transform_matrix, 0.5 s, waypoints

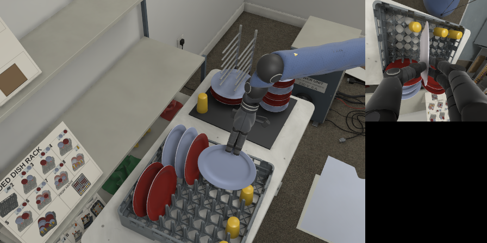R 691 -162 1090, -2 30 -95, -47 84 27, 0, tips 0 -10 175, 15 9 179, -15 10 178. Base. Camera 168 545 2219, 50 -43 -75, -67 -74 -1
matrix: -0.884 -0.468 -0.017 0.691 -0.451 0.841 0.298 -0.162 -0.125 0.271 -0.955 1.090; gripper: 0.000; thumb: 0.000 -0.010 0.175; index: 0.015 0.009 0.179; middle: -0.015 0.010 0.178
base: 0.000 0.000 0.000

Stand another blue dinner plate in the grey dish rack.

matrix: -0.470 -0.876 -0.104 0.692 -0.875 0.448 0.185 -0.067 -0.115 0.178 -0.977 1.084; thumb: 0.000 0.010 0.165; index: 0.015 -0.014 0.167; middle: -0.015 -0.010 0.168
